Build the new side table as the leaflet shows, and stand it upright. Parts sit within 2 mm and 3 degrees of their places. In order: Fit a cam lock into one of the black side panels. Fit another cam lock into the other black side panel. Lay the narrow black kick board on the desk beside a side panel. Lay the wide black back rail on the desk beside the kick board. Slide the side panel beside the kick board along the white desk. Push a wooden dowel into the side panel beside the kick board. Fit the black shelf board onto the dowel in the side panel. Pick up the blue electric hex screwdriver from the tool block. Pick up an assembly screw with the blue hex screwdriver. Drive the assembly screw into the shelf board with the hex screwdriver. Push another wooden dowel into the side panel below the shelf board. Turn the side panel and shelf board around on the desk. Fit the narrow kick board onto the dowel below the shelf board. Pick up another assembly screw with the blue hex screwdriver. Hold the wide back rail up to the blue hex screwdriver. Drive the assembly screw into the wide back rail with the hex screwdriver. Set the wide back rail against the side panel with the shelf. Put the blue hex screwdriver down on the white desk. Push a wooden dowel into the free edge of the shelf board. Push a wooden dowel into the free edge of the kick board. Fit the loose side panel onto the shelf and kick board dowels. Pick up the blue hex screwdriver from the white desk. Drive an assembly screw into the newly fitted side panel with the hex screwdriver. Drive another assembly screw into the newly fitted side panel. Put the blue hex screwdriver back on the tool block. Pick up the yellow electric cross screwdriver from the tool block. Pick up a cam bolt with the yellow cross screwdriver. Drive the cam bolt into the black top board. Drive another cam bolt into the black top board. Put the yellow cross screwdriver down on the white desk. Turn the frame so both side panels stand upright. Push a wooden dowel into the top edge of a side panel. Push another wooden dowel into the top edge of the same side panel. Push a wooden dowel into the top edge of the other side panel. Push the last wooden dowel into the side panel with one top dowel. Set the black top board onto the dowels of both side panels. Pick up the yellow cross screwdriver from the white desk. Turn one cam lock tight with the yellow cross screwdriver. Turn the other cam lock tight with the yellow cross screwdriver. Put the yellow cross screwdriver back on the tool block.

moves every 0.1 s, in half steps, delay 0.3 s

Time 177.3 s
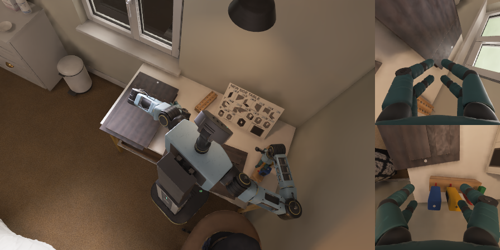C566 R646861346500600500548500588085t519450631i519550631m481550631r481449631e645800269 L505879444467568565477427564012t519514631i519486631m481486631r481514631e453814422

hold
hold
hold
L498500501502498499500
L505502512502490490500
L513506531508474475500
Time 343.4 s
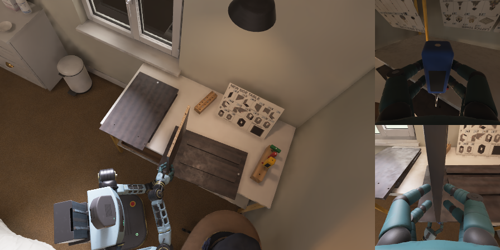C566 R501894342531542585594500466023t518480631i519520631m481519631r481481631e499882221 L507988354580474554444500583034t519525631i519474630m481474631r481524631e398961317

Rt500501500i500499500m500495500r500505500 Li498554453m498554459r498447452
Rt500509496i500487494m500488495r500512495 Li498554453m498554459r498447452
Rt500524486i500465477m500467479r500533479 Li498554453m498554460r498447452
Rt500536474i500452457m500453458r500546458 Li498554453m498554460r498447452
Rt500538471i500451450m500452451r500548451 Li498554453m498554460r498447452
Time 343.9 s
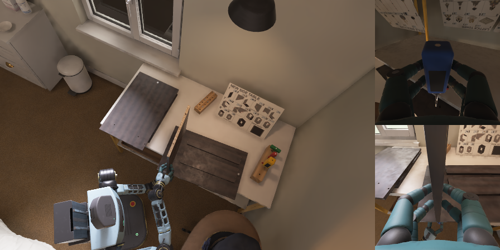C566 R501893342531542585594500466012t518486632i519514632m481514632r481486632e499882221 L507988354580474554444500583034t519525631i519474630m481474631r481524631e398961317

Ri500451450 L500496497i498554453m498554459r498447452
Rt500536472r500547452 Li498554453m498554459r498447452
Li498554453m498554460r498447452
Li498554453m498554460r498447452
Li498554453m498554460r498447452
Li498554453m498554460r498447452
R497498497500500500500 Li498554453m498554460r498447452
R496496498 Li498554453m498554460r498447452
R493496498500502500500 Li498554453m498554460r498447452
Li498554453m498554460r498447452
Li498554453m498554460r498447452
Li498554453m498554460r498447452
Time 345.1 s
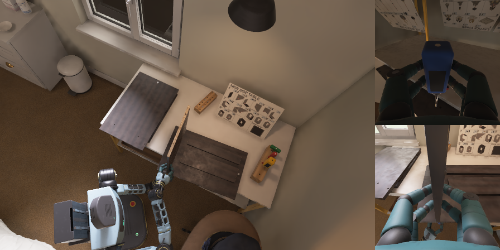C566 R501894342531542585594500465007t518489630i519512631m481512631r481489630e499882221 L508988354580474554444500583034t519525631i519474630m481474631r481524631e399961317

Li498554453m498554460r498447452
Li498554453m498554460r498447452
Li498554453m498554460r498447452
Li498554453m498554460r498447452
Li498554453m498554460r498447452
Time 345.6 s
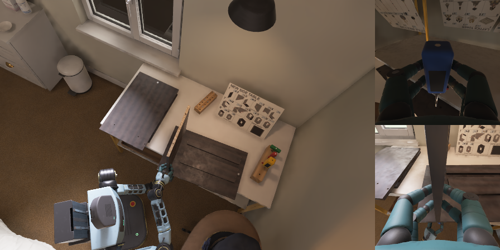C566 R501894342532542585594500465007t518489630i519512631m481512631r481489630e499882221 L508988354580474554444500583034t519525631i519474630m481474631r481524631e399961317

Li498554453m498554460r498447452
Li498554453m498554460r498447452
Li498554453m498554460r498447452
Li498554453m498554460r498447452
Li498554453m498554460r498447452
Li498554453m498554460r498447452
Li498554453m498554460r498447452
Li498554453m498554460r498447452
Li498554453m498554460r498447452
Li498554453m498554460r498447452
Li498554453m498554460r498447452
Rt500536474m500452451 Li498554453m498554460r498447452
L498496501i498554453m498554460r498447452
L495494504499500498500i498554453m498554460r498447452
L494490508i498554453m498554460r498447452
L492488509i498554453m498554460r498447452
L492488509i498554453m498554460r498447452
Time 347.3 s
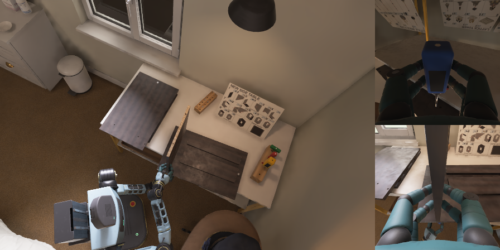C566 R501894342532542585594500465007t518489630i519512631m481512631r481489630e499882222 L508988354580474554444500583034t519525631i519474630m481474631r481524631e399961317

L492488509i498554453m498554460r498447452
L491490508i498554453m498554460r498447452
L491488508500500497500i498554453m498554460r498447452
L494488505i498554453m498554460r498447452
L497488503i498554453m498554460r498447452
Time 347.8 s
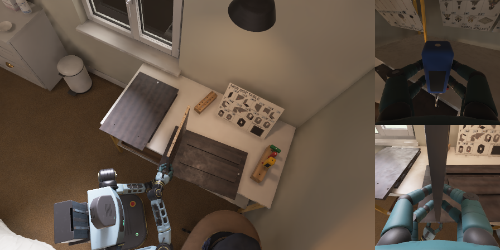C566 R501894342532542585594500465007t518489630i519512631m481512631r481489630e499882222 L506986356580474554444501583034t519525631i519474630m481474631r481524631e397961317

L500488500i498554453m498554460r498447452
L499488498i498554453m498554460r498447452
L499490498500500500500i498554453m498554460r498447452
L499490498i498554453m498554460r498447452
L499490498i498554453m498554460r498447452
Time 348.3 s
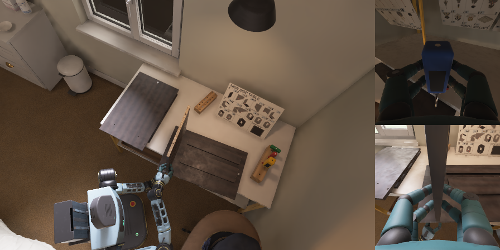C566 R501894342532542585594500465007t518489630i519512631m481512631r481489630e499882222 L505984357580474554445502583034t519525631i519474630m481474631r481524631e395961318

L499490498i498554453m498554460r498447452
L499488498i498554453m498554460r498447452
L499486498i498554453m498554460r498447452
L499484498i498554453m498554460r498447452
L499484498i498554453m498554460r498447452
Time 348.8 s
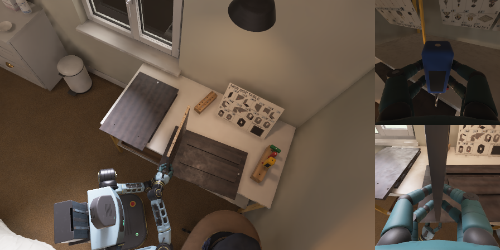C566 R501894342532542585594500465007t518489630i519512631m481512631r481489630e499882222 L505983357580474554445502583034t519525631i519474630m481474631r481524631e394961317

L500484500i498554453m498554460r498447452
L500486500i498554453m498554460r498447452
Rt501535474m500452450 L499486498i498554453m498554460r498447452
L499488498i498554453m498554460r498447452
L499490498i498554453m498554460r498447452
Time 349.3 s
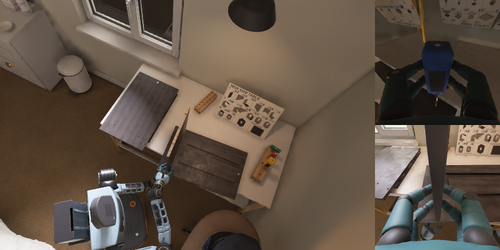C566 R501894342532542585594500465007t518489630i519512631m481512631r481489630e499882222 L505981357580474554445502583034t519525631i519474630m481474631r481524631e394961316

Li498554453m498554460r498447452
Li498554453m498554460r498447452
Li498554453m498554460r498447452
Li498554453m498554460r498447452
Li498554453m498554460r498447452
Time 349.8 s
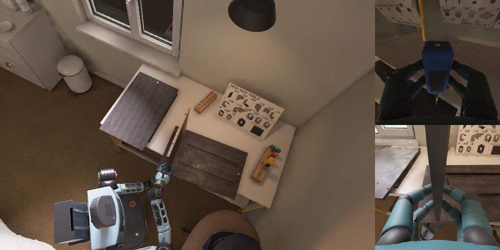C566 R501894342532542585594500465007t519489630i519512631m481512631r481488630e499882222 L505979357580474554445502583034t519525631i519474630m481474631r481524631e393960316

L499494498i498554453m498554460r498447452
L499488498i498554453m498554460r498447452
L499484498i498554453m498554460r498447452
L499480498i498554453m498554460r498447452
L499476498i498554453m498554460r498447452
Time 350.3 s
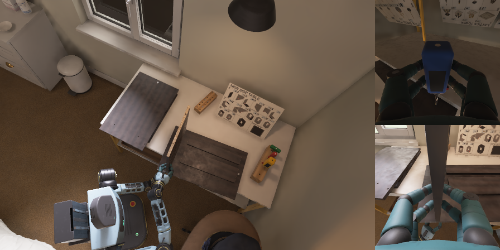C566 R501894342532542585594500465007t519489630i519512631m481512631r481488630e499882222 L505979357580474554445502583034t519525631i519474630m481474631r481524631e393960316

R497498497 L500470500i498554453m498554460r498447452
Lt499460476i500554458m500554458r500447457
R496502495 L500476500
L502480499
L502484499
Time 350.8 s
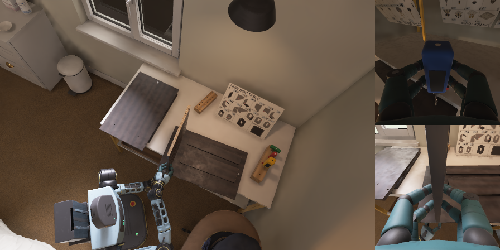C566 R501893342532542585594500465007t519489630i519512631m481512631r481488630e499881221 L505978357581475554445502583034t519525631i519474630m481474631r481524631e392960315

hold
hold
hold
L500488500
Rt499535475i500451449m500452449
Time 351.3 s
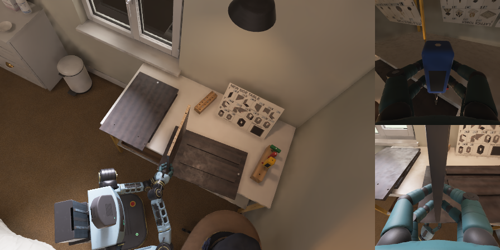C566 R501893342532542585594500465007t519489630i519512631m481512631r481489630e499881221 L505977357581475553445502584034t518525630i519474630m481474631r481524631e391960315

hold
hold
L499488498
hold
L499488498
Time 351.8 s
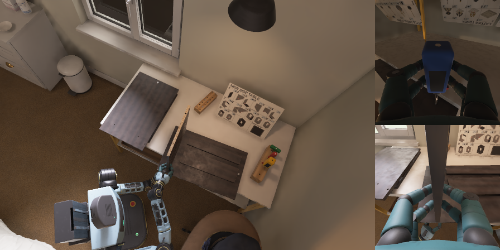C566 R501893342532542585594500465007t518489630i519512631m481512631r481489630e499881221 L505976357581474553445502584034t518525630i519474630m481474631r481524631e391960315

hold
L499488498
L499486498
hold
L500486500
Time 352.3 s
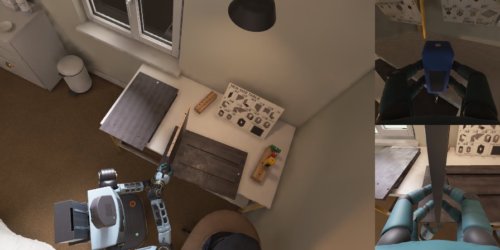C566 R501893342532542585594500465007t518489630i519512631m481512631r481489630e499882221 L505976357581474553446502584034t518525630i519474630m481474631r481524631e391960315

L500486500
hold
L497486500
L499486498
L499486498
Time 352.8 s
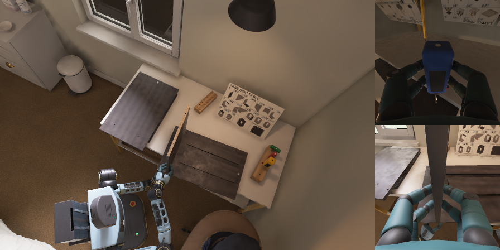C566 R501893342532542585594500465007t518489630i519512631m481512631r481489630e499882221 L505975357581475553446502584034t518525630i519474630m481474630r481524631e391960315

L500486500
L500486500
L498486501
L499486498
L499486498
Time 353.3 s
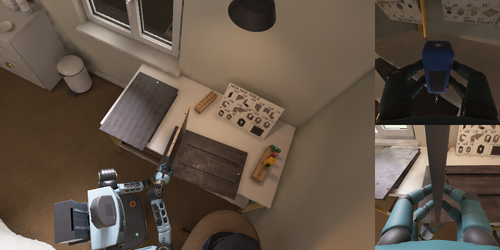C566 R501893342532542585594500465007t518489630i519512631m481512631r481489630e499882221 L505974357581475552446502584034t518525630i519474630m481474630r481524631e390960315

L499486498
L499486498
L500486500
L500486500
L500486500
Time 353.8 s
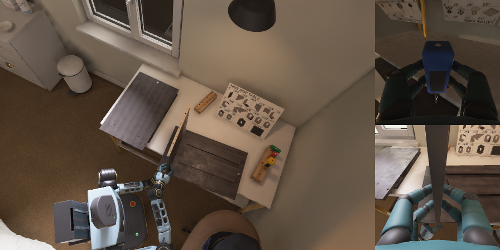C566 R501893342532542585594500465007t518489630i519512631m481512631r481489630e499882221 L505973357582475552447502585034t518525630i519474630m481474630r481524631e390960315

L499486498
L499486498
hold
L500486500
hold
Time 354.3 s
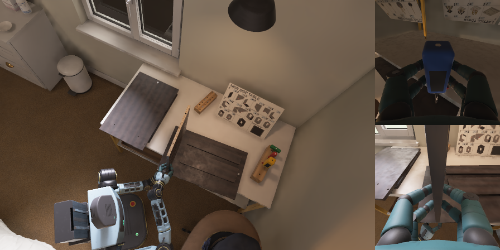C566 R501893342532542585594500465007t518489630i519512631m481512631r481489630e499882221 L505973357582474552447502585034t518525630i519474630m481474630r481525631e390960315

L500486500
L499486498
L499486498
L499486498
L500486500
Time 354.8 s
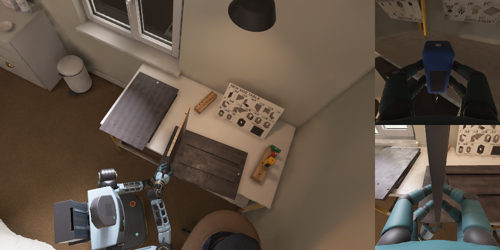C566 R501893342532542585594500465007t518489630i519512631m481512631r481488630e499882221 L505972357582474552447502585034t518525630i519475630m481474630r481525631e390960315

hold
Rt500534476m500452448 L500486500
hold
L499486498
hold
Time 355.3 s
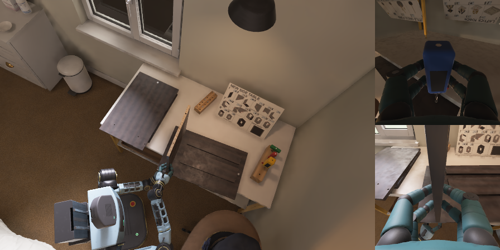C566 R501893342532542585594500465007t518489630i519512631m481512631r481489630e499882221 L505972357582474551447502585034t518525630i519475630m481475630r481525631e389960315

L500486500
L500486500
L500486500
L500486500
L500486500
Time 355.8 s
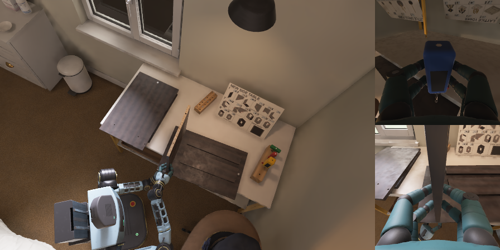C566 R501893342532542585594500465007t518488630i519512631m481512630r481488630e499882221 L505971357582474551447502585034t518526631i519475630m481475630r481525631e389959314

L500486500
hold
hold
hold
hold
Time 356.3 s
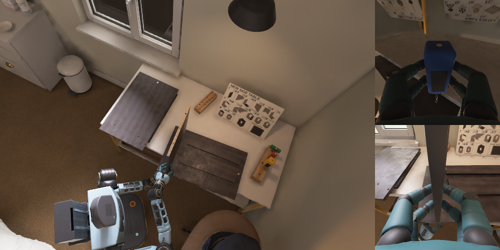C566 R501893342532542585594500465007t518488630i519512631m481512630r481488630e499882221 L505970357582474551448502585034t518526631i519476630m481475630r481526631e389959314

Li500552460m500552460
hold
hold
L497486500
hold
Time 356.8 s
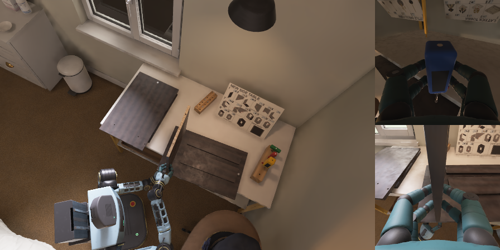C566 R501894342532542585593500465007t518488630i519512631m481512630r481488630e499882221 L505970357582474551448502585034t518527631i519476629m481476629r481527632e389959315

hold
L500486500
hold
hold
L500484500
L500486500
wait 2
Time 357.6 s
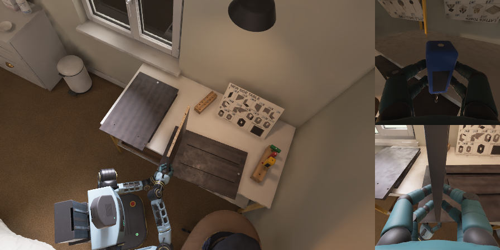C566 R501893342532542585594500465007t518488630i519512631m481512630r481488630e499882221 L505970357582475551448502586034t518527631i519477629m481477629r481527632e388959315

hold
L498488501502502499500
L497490503502512499500
L497492503502512499500
L498496501
L499500498
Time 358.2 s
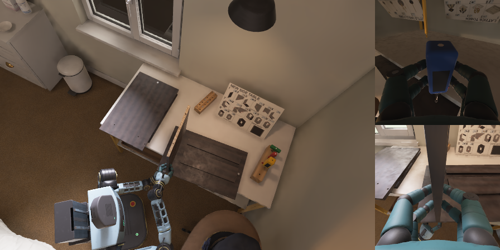C566 R501893342532542585594500465007t518488630i519512631m481512630r481488630e499882221 L505970356583475550449502586034t519527631i519477629m481477629r481527632e388959315

L499506498
L499518498
L499530498
L499542498
L499540498
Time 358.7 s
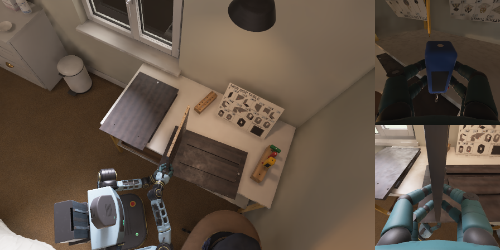C566 R501894342532542585594500465007t518488630i519512631m481512630r481488630e499882222 L505970357585474545454502589034t518527631i519477629m481476629r481527632e387959320

L499528498
L499514498
hold
hold
hold
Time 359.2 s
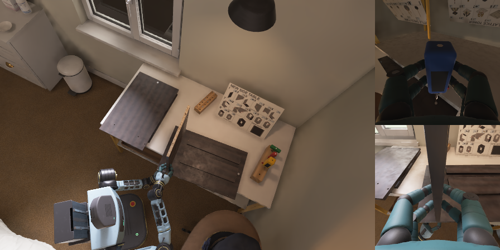C566 R501894342532542585594500465007t518488630i519512631m481512630r481488630e499882222 L505978357585474545454502589034t518527631i519476629m481476630r481526632e389960321

Rt501534477m500452447r500547451 L494508487
L490518472
L479518444
L470510421
L461500400500500500500
L457498390e468482449
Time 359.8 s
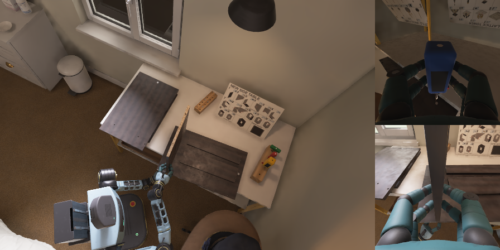C566 R501894342532542585594500465007t519488630i519512631m481512630r481488630e499882222 L505980355585474545454502589034t518527631i519476629m481476630r481526632e390960321

L458498391e471482453
L462496399e475484461
Re499492498 L469496416e481488474
L476496434e487494490
L485498460e493498501
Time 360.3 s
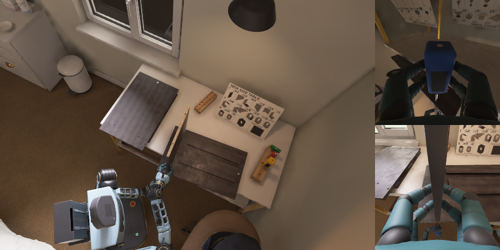C566 R501894342532542585594500465007t519488630i519512631m481512630r481488630e499882222 L497981337585475546453502588034t518527631i519476629m481476630r481526632e384957311

L492498481
L496498493
hold
hold
hold
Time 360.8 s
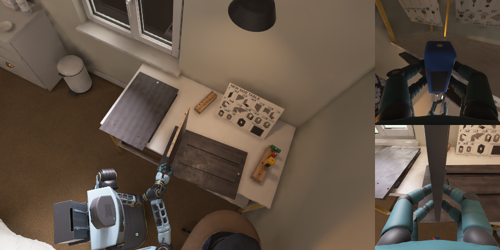C566 R501894342532542585594500465007t519488630i519512631m481512630r481488630e499881221 L493981324585474546453502588034t518527631i519476629m481476630r481526632e381956308

R499498498
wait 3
Rt500522489i500464475m500463473r500535475
Rt500504498i500493497m500493497r500507497
Rt500498500i500502500m500502500r500498500
Rt500497500i500504500m500504500r500497500
Rt500493500i500508500m500507500r500493500
Rt500485500i500515500m500515500r500485500
Rt500487500i500512500m500512500r500487500
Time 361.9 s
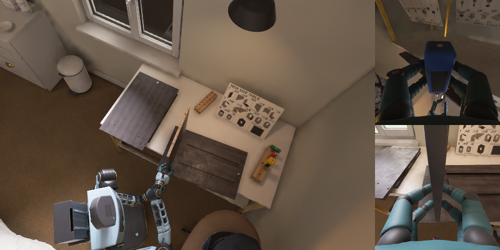C566 R501894342532542585594500465012t519486631i519514631m481514631r481486631e499881221 L493981324585474545454502589034t518527631i519476629m481476630r481526632e381956308

Rt500493500i500507500r500492500
hold
hold
R497498497
R495496494
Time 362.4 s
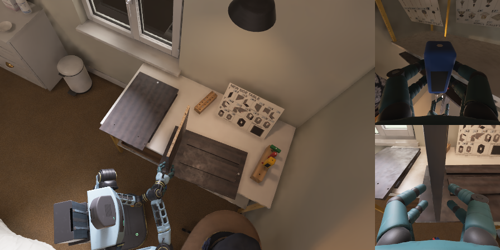C566 R501894342532542585594500465040t519472631i519528631m481528631r481472631e499881221 L493981324585474545453502589034t518527631i519476629m481476630r481526632e381956308

R493490485
R489486475
R485480463
R483476454
R479474450
R479474450
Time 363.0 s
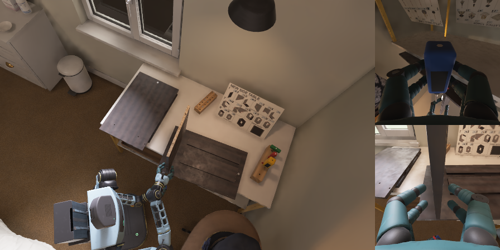C566 R500892340532542585594500465040t519472631i519528631m481528631r481472631e499881220 L493981324585474545454502589034t518527631i519476629m481476630r481526632e381956308

R481478456
Lm500552459r500445457
Re498490488
hold
hold
